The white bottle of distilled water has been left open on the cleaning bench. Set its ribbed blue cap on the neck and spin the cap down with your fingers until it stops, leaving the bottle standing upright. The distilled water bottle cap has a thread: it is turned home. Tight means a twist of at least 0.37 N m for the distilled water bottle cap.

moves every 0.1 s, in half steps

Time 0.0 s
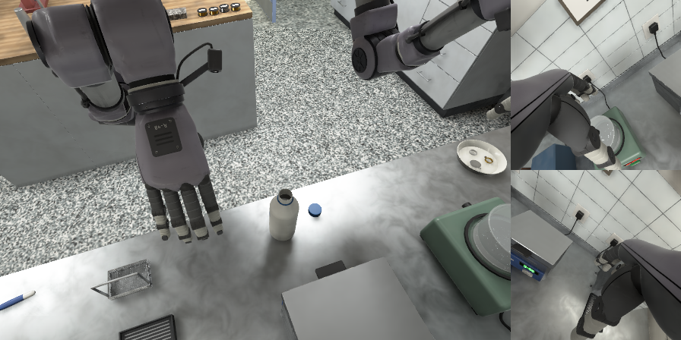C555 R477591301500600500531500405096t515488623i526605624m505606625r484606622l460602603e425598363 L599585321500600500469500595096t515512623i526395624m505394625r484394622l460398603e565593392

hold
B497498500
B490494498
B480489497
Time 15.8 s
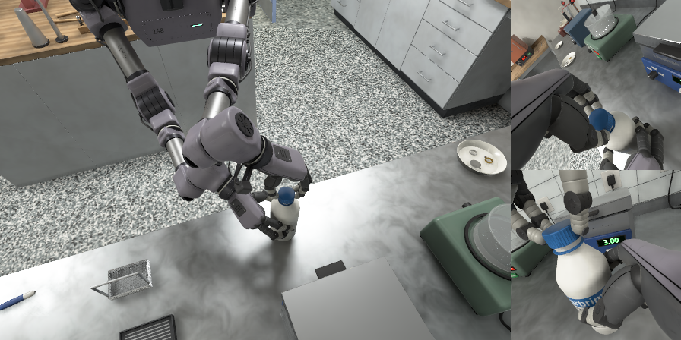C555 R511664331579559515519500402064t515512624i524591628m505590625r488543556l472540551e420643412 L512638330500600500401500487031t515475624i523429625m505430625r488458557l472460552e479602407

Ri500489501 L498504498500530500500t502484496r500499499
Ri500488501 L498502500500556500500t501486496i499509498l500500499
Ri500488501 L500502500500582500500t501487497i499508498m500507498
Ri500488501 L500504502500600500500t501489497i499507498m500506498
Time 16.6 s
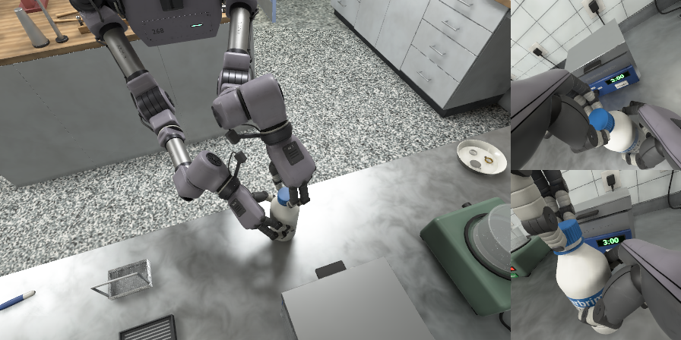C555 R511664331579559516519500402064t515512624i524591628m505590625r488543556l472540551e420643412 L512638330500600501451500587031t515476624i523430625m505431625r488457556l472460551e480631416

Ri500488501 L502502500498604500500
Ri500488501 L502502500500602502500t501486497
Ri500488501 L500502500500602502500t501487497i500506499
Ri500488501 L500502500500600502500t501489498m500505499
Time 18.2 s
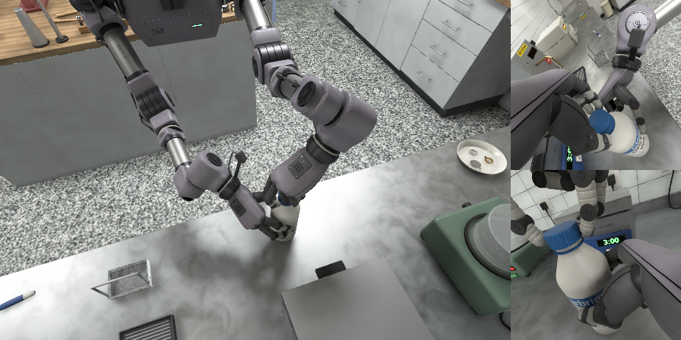C555 R511664331579559516519500402064t515512624i524591627m505590625r488543556l472540551e420643412 L512638330500600500587500550044t515483624i523424625m505424625r488458559l472461553e507608410

Ri501489501 L500502502500446500500t500501500r500501505l500501504
Ri501489501 L500500500500432500500r500501505l500501504
Ri501489501 L500500500500412500500r500501504l500501504
Ri501489501 L498502502500400500500r500501503l500501503
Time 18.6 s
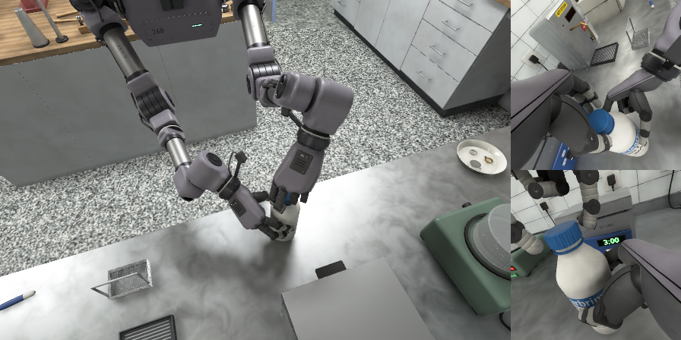C555 R511664331579559516519500402064t515512624i524591627m505590625r488543556l472540551e420643412 L512638330500600500549500587045t515484625i523424625m505423625r489459564l473462558e502626414

Ri501489501 L498502500500400500500r500501502l500501502
Ri501489501 L498500498500400500500
Ri501489501 L500500498500398498500
Ri501489501 L500500500502400498500
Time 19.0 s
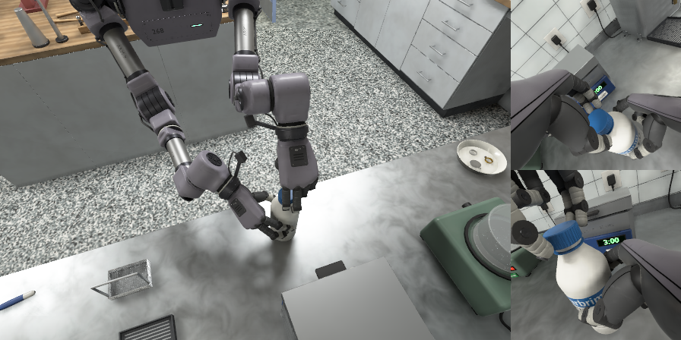C555 R511664331579559516519500402064t515512624i524591627m505590625r488543556l472540551e420643412 L512638330499600500486500599045t515484625i523424625m505423625r489460566l473463559e488634417

Ri501489501 L498500500502402498500
Ri501489501 L498500500502398498500
Ri501489501 L498500498502400498500
Ri501489501 L498500498502400498500
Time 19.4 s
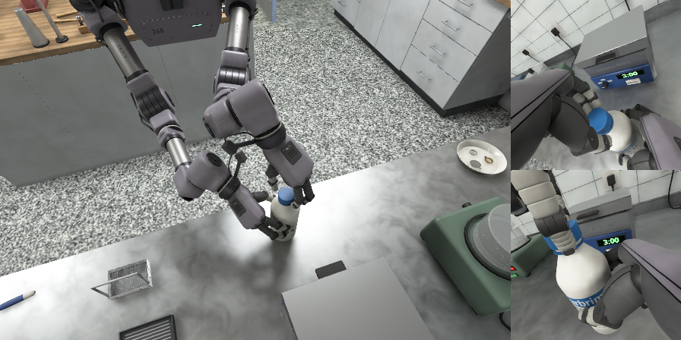C555 R511664331579559516519500402064t515512624i524591627m505590625r488543556l472540551e420643412 L512638330499600500419499558045t515484625i523424625m505423625r489460566l473463559e478629415

Ri501489501 L500498498502400498500
Ri501489501 L500498500502412498500
Ri501489501 L500498498502426498500
Ri501489501 L500500498500436500500
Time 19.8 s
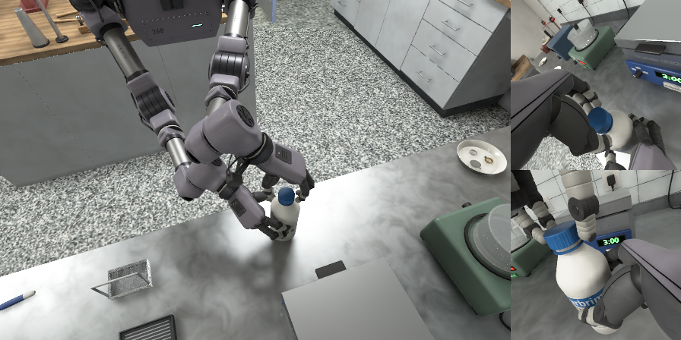C555 R511664331579559515519500402064t515512624i524591627m505590625r488543556l472540551e420643412 L512638330500600500400500502045t515484625i523424625m505423625r489460566l473463559e478614409

Ri501489501 L502498502500452500500
Ri501489501 L502498502500476500500
Ri501489501m499472495
Ri501489501 L500502500500500500500
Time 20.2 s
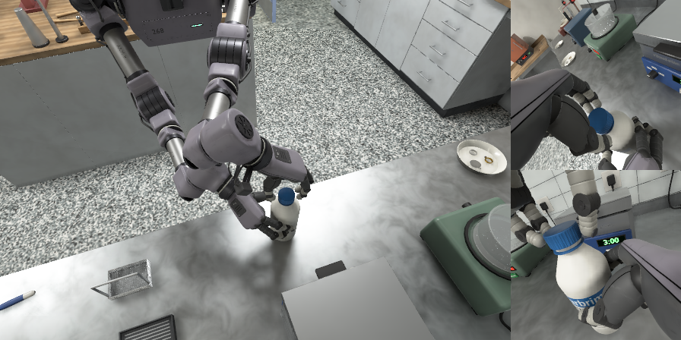C555 R511664331579559516519500402064t515512624i524591628m505590625r488543556l472540551e420643412 L512638330500600500401500486045t515484625i523424625m505423625r489460566l473463559e479602407

Ri501489501 L500500500
Ri501489501m499472494 Lt500496500i500503500m500503500
Ri501489501m499472494 L500500498500502500500t500494500i500505500m500505500
Ri501489501m499472494 L500502498
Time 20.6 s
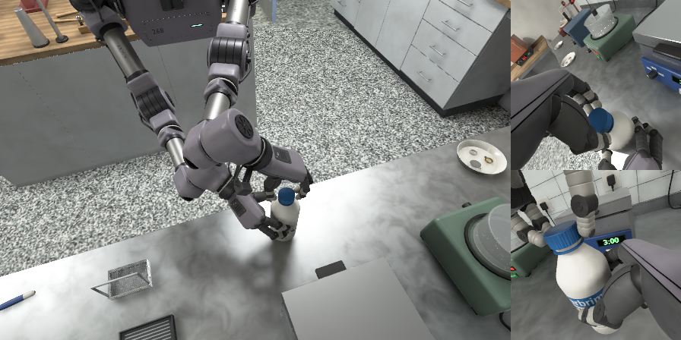C555 R511664331579559515519500402064t515512624i524591627m505590625r488543556l472540551e420643412 L512638330500600500401500486038t515480625i523427625m505426625r489460566l473463559e479602407

Ri501489501m499472494 L500502498500502500500t500495500i500505500m500505500
Ri501489501m499472494 L500502498500510500500t500495500i500505500m500505500
Ri501489501m499472494 L498500498500522500500t500495500i500501500m500502500
Ri501489501m499472494 L498502500500544500500t500493498i500503499m500503499
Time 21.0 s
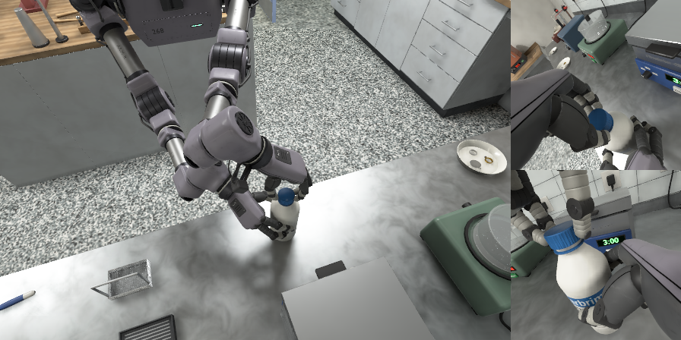C555 R511664331579559516519500402064t515512624i524591627m505590625r488543556l472540551e420643412 L512638329500600500400500497032t515476625i523429626m505429626r489460566l473463559e479607407

Ri501489501m499472494 L498502500500568500500t502477493i499511497m500510496r500499498l500499498
Ri501489501m499472494 L500502502500588500500t503464485i498520494m500518493r500500497l500500497
Ri501489501m499472494 L500502502500598500500t504461483i498522493m500520492
Ri501489501m499472494 L500502502500604500500t504461483i498522493m500521492r500500497l500500498
